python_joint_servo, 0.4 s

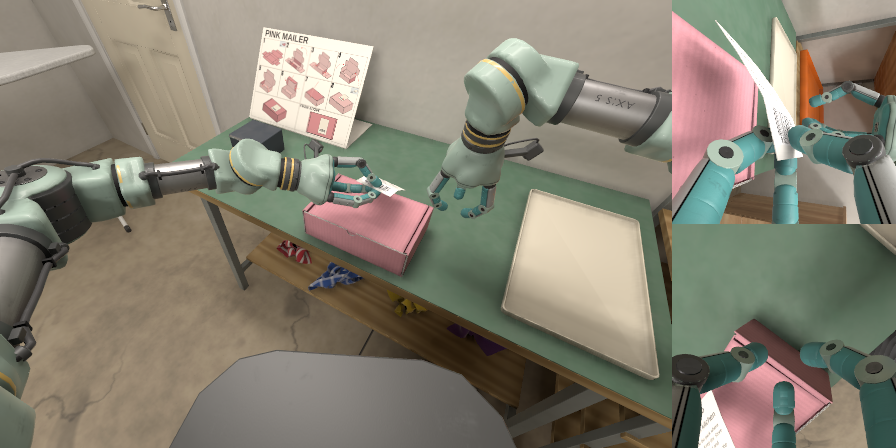R joints 98 37 -89 102 -132 115 48, 534 -193 158, 18 -7 -98, -91 36 -20, 30, tips 0 -23 146, 20 12 147, -20 12 146. L joints 82 35 -95 93 -36 27 -61, 562 -38 160, 16 -94 -29, 37 -21 90, 0, tips 0 12 146, 4 0 146, -6 -2 146. Torso joints 258. Base. Head 4 46. Camera 103 2 534, 69 5 -72, 7 -100 0
right.servo_j([1.716, 0.647, -1.560, 1.784, -2.298, 1.999, 0.842])
right.gripper.move(0.030)
right.move_thumb(0.000, -0.023, 0.146)
right.move_index(0.020, 0.012, 0.147)
right.move_middle(-0.020, 0.012, 0.146)
left.servo_j([1.431, 0.618, -1.652, 1.616, -0.622, 0.465, -1.061])
left.gripper.move(0.000)
left.move_thumb(0.000, 0.012, 0.146)
left.move_index(0.004, 0.000, 0.146)
left.move_middle(-0.006, -0.002, 0.146)
torso.move(0.258)
base.move(0.000, 0.000, 0.000)
head.move(0.069, 0.802)

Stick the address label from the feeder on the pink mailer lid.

right.servo_j([1.717, 0.641, -1.561, 1.779, -2.299, 2.000, 0.842])
right.move_index(0.020, 0.012, 0.146)
right.move_middle(-0.020, 0.011, 0.147)
left.servo_j([1.427, 0.620, -1.647, 1.612, -0.621, 0.472, -1.067])
left.move_thumb(0.000, 0.004, 0.141)
left.move_index(-0.009, 0.006, 0.137)
left.move_middle(0.007, 0.004, 0.137)
base.move(-0.013, -0.021, 0.046)
